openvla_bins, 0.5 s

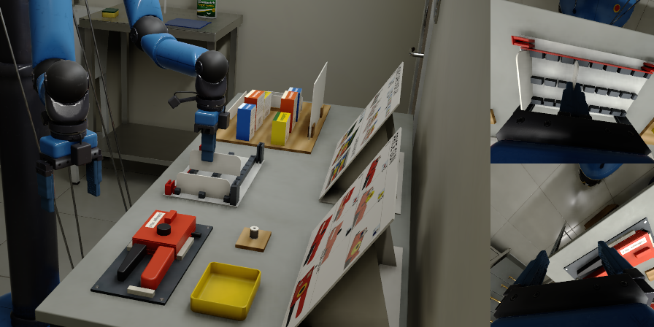R -328 62 1275, -6 93 37, 65 -25 72, 94. L -91 -19 1657, -6 92 38, 23 -35 91, 2. Base. Camera 683, 6 -92 -38

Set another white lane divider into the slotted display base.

128 128 128 128 128 128 255 128 134 129 125 132 118 0 128 128 128
